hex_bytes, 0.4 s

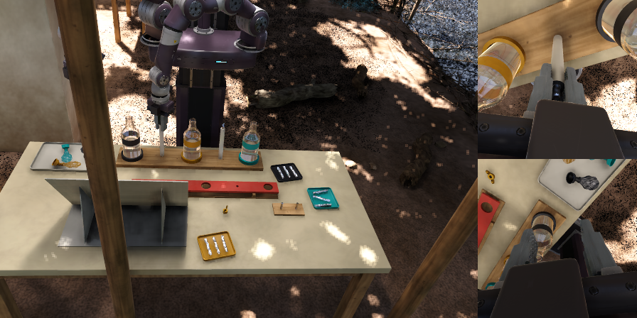R -494 740 1232, 1 100 0, -78 1 63, 55. L -226 898 1299, 0 100 0, -90 0 43, 16. Base. Camera 1071, 6 62 78, 100 -10 0

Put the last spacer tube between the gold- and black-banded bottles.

8008008008008008006AE7FF80184D80B7E881BFFA800800800
